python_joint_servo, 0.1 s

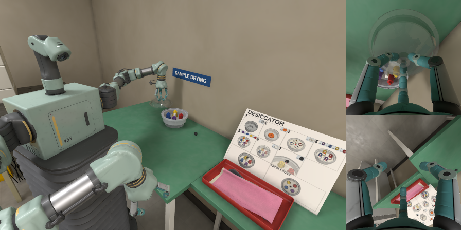R joints 86 30 -76 101 -113 97 132, 489 -30 135, -1 39 -92, 0 92 39, 80, tips 0 -48 147, 41 24 147, -42 24 147. L joints 89 125 -75 90 -137 131 47, 60 714 154, 0 0 -100, -64 77 0, 21, tips 0 21 146, 17 -10 146, -13 -8 145. Torso joints 348. Base. Camera 725 -332 616, -42 79 -44, 87 48 3
right.servo_j([1.496, 0.518, -1.324, 1.769, -1.971, 1.686, 2.297])
right.gripper.move(0.080)
right.move_thumb(0.000, -0.048, 0.147)
right.move_index(0.041, 0.024, 0.147)
right.move_middle(-0.042, 0.024, 0.147)
left.servo_j([1.549, 2.184, -1.306, 1.569, -2.393, 2.288, 0.815])
left.gripper.move(0.021)
left.move_thumb(0.000, 0.021, 0.146)
left.move_index(0.017, -0.010, 0.146)
left.move_middle(-0.013, -0.008, 0.145)
torso.move(0.348)
base.move(0.000, 0.000, 0.000)

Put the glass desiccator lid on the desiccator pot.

right.servo_j([1.497, 0.518, -1.323, 1.769, -1.970, 1.687, 2.296])
right.move_thumb(0.000, -0.049, 0.147)
right.move_index(0.042, 0.024, 0.147)
left.servo_j([1.555, 2.135, -1.300, 1.611, -2.394, 2.303, 0.898])
left.gripper.move(0.007)
left.move_thumb(0.000, 0.001, 0.136)
left.move_index(-0.009, 0.005, 0.129)
left.move_middle(0.010, 0.004, 0.130)
